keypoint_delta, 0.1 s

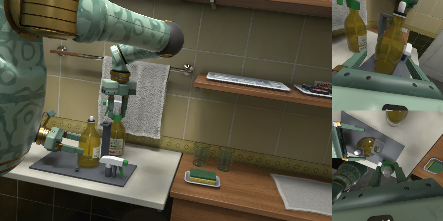R -135 303 1101, 1 100 1, 87 -1 50, 35. L -251 437 1108, 97 19 15, 16 -1 -99, 110. Base. Camera 1369, 3 24 97, 99 -13 0

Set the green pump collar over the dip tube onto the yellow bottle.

R488481504520501485479501515 L508501501500501500500501500 B500500500
